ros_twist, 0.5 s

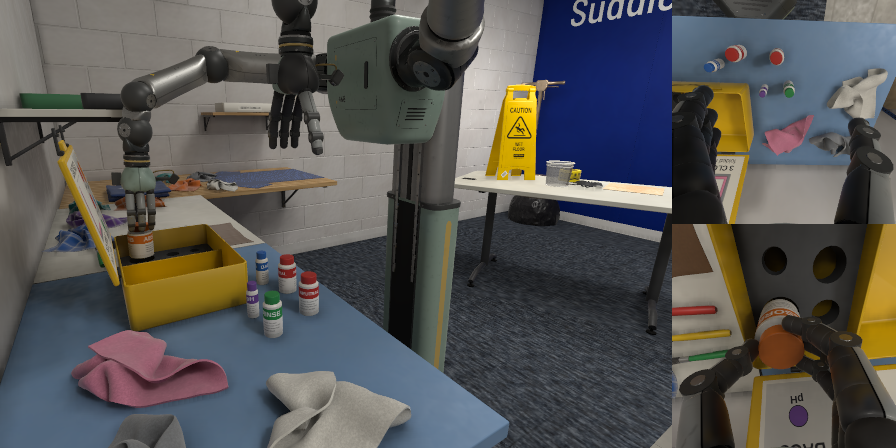R 642 -216 138, 7 3 -100, -3 100 3, 40, tips 0 -32 145, 23 7 147, 0 25 146, -23 18 146. L 379 202 362, -1 1 -100, 0 100 1, 126, tips 0 76 145, 23 -74 147, 0 -74 147, -23 -74 147. Base. Camera 670 853 412, -48 -83 -28, -87 49 1

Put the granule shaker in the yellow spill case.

right_twist: {linear: {x: -0.001, y: 0.001, z: -0.025}, angular: {x: 0.00, y: 0.00, z: 0.00}}
right_gripper: {position: 0.025}
right_thumb: {thumb_x: 0.000, thumb_y: 0.000, thumb_z: 0.000}
right_index: {index_x: 0.000, index_y: 0.000, index_z: 0.000}
right_middle: {middle_x: 0.000, middle_y: 0.000, middle_z: 0.000}
right_ring: {ring_x: 0.000, ring_y: 0.000, ring_z: 0.000}
left_twist: {linear: {x: 0.000, y: 0.000, z: 0.000}, angular: {x: 0.00, y: 0.00, z: 0.00}}
left_gripper: {position: 0.126}
left_thumb: {thumb_x: 0.000, thumb_y: 0.000, thumb_z: 0.000}
left_index: {index_x: 0.000, index_y: 0.000, index_z: 0.000}
left_middle: {middle_x: 0.000, middle_y: 0.000, middle_z: 0.000}
left_ring: {ring_x: 0.000, ring_y: 0.000, ring_z: 0.000}
cmd_vel: {linear: {x: 0.000, y: 0.000}, angular: {z: 0.000}}
